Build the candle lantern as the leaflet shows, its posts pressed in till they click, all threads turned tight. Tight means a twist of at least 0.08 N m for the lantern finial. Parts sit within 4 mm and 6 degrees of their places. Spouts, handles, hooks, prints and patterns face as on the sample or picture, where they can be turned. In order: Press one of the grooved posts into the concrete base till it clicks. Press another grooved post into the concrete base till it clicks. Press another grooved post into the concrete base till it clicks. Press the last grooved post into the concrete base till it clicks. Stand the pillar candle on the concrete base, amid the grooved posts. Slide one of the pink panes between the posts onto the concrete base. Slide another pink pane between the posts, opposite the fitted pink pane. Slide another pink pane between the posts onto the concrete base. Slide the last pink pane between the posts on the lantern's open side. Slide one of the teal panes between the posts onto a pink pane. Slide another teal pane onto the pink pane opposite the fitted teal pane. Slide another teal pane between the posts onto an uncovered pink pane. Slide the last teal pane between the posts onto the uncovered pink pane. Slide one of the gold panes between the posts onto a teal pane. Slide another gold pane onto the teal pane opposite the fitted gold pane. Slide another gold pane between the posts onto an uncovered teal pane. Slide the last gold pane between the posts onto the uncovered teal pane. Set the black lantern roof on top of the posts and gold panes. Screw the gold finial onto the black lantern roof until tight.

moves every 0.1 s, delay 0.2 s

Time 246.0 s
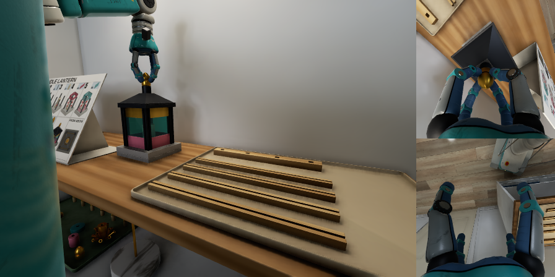C513 R593483218500600500486500599126t500427623i572500623m500572623r428500623e609443148 L454484401499600499462499407021t500518623i518500623m500484622r483500623e421454342 E551512

Li490501496m501508497r508501496
L500499499t500497499i495501499m501504499r504501499
Lt500500501i500500501m500500501r501500500
L500498500t500501500i502500500m500499500r499500500
L500499500500498500500t500503500i503500500m500497500r498500500
L500499500500487500500t500503499i503500499m500497499r497500499
L499499499500469500500
L499499499500456500500r498500500e499496498
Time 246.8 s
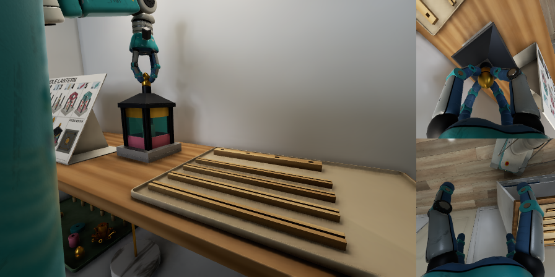C513 R593483218500600500486500599126t500427623i572500623m500572623r428500623e609443148 L454484401499600499464499407025t500520623i520500623m500482623r481500623e421454342 E551512

L499498500500451500500i502500500m500497500r497500500
L499498500500450500500
L499499499500450500500
L500499499500449500500
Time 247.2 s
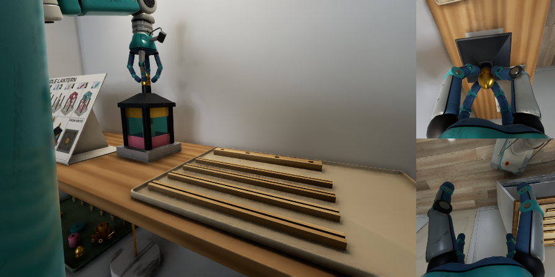C513 R593483218500600500486500599126t500427623i572500623m500572623r428500623e609443148 L454484401499600499521499402030t500523623i522500623m500479623r479500623e421453341 E551512

L500498499500449500500
L499499500500449500500
L499499500500450500500
L499499500500450500500
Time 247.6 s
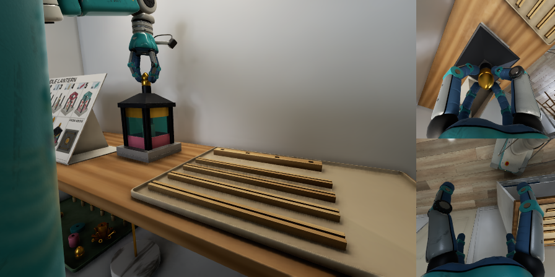C513 R593483218500600500486500599126t500427623i572500623m500572623r428500623e609443148 L454484401500600499583500445032t500523623i523500623m500477623r477500623e421453341 E551512

L500498499500450501500
L500499499500449501500
L500499500500449500500
L499499500501449500500
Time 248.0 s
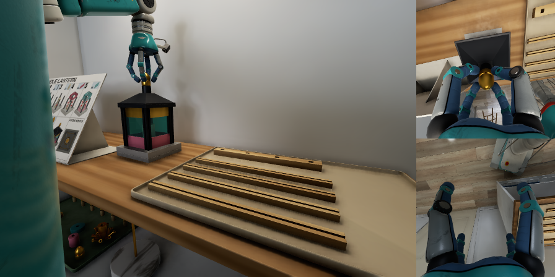C513 R593483218500600500486500599126t500427623i572500623m500572623r428500623e609443148 L454484401499600499599501517032t500523623i523500623m500477623r477500623e421453341 E551512

L499499499500450500500
L499498499500450500500t500496500i495500500m500504500r504500500
L500498500500450500500
L500499500500461500500
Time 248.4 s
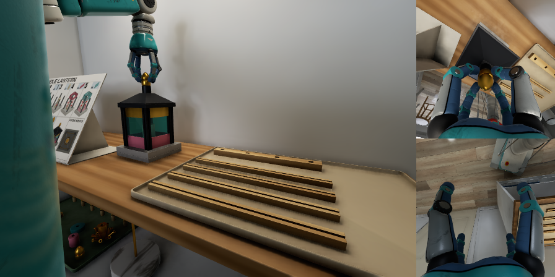C513 R593483218500600500486500599126t500427623i572500623m500572623r428500623e609443148 L454484401499600499559501581032t500523623i523500623m500477623r477500623e421453341 E551512

L499499499500481500500t500496500i495500500m500504500r504500500
L499499499i495500500m500499500r504500501
L500500500t500496500i497500500m500499500r499500500
L500500500500512500500t500498499i496500498m500505498r504500498
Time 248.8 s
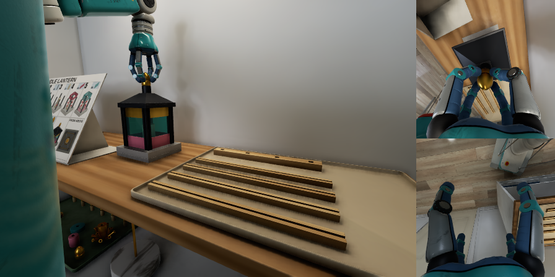C513 R593483218500600500486500599126t500427623i572500623m500572623r428500623e609443148 L454484401499600499508501600025t500518623i519500623m500480623r481500623e421453341 E551512

L500500500500534500500t500495497i490500495m500511496r509500495
L500500499500549500500t500493496i486500493m500515494r514500494e499497499
L499500499500553500500t500494497i489500494m500511495r511500495
L499499500500553500500
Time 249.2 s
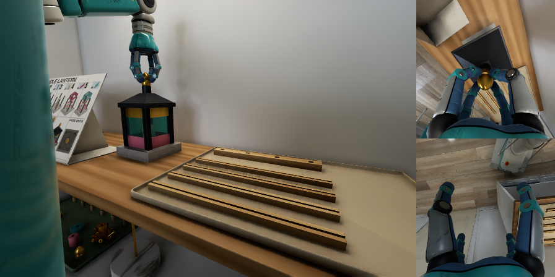C513 R593483218500600500486500599126t500427623i572500623m500572623r428500623e609443148 L454484401499600500531501595022t500517623i517500623m500481623r482500623e421454341 E551512

L499499500500553500500i489500494r511500495
L499499500500553500500t500493497i488500494m500511495r512500495
L499499500500553500500m500512495
L499499500500553499500
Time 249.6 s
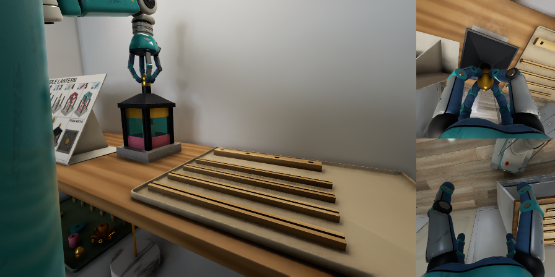C513 R593484218500600500486500599126t500427623i572500623m500572623r428500623e609444148 L454485401499600499590501544021t500516622i517500622m500482623r482500622e421453341 E551512

L499499500500553499500r512500494
L499499500500554500500
L499499500500554500500
L500499500500554500500
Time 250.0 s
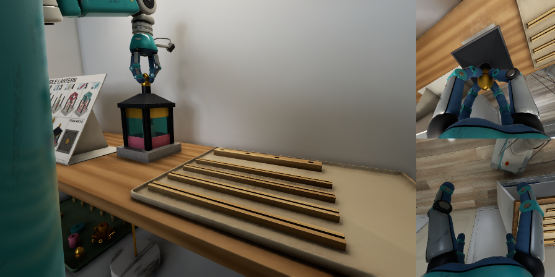C513 R593484218500600500486500599126t500427623i572500623m500572623r428500623e609444148 L454485401500600499594500466021t500516622i517500622m500482623r482500622e420454341 E551512

L500500500500553500500
L499500500500541500500t500493496i490501495m500511495r513501494
L499500500500520500500
L499500501500506500500
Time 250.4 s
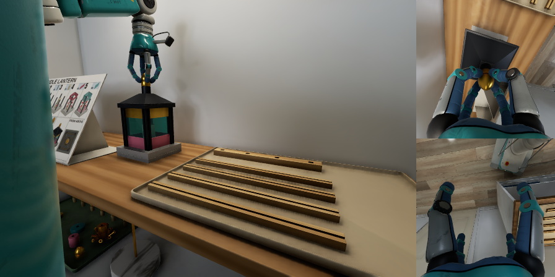C513 R593484218500600500486500599126t500427623i572500623m500572623r428500623e609444148 L454485401499600499540500408021t500517622i516500622m500482622r482500622e421454341 E551512

Li490501496m499510496r513501495
Li490501495m499509496r513501494
Lt500496498i495501498m500505498r507501497
Lt500499500i499500500m500501500r500500499
Lt500501500i501500500m500498500r498500500
